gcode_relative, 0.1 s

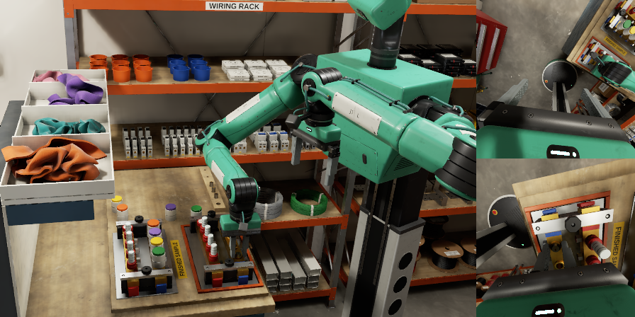R 422 -99 87, 0 0 -100, 94 -35 0, 24. L 401 142 465, 0 0 -100, 0 -100 0, 110. Base. Camera 1224 999 1039, -52 -74 -43, -83 55 6

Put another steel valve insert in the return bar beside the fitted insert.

T1 G91 G1 X0.3 Y0.1 Z1.5
T2 G91 G1 X-0.4 Y-0.1 Z0.1
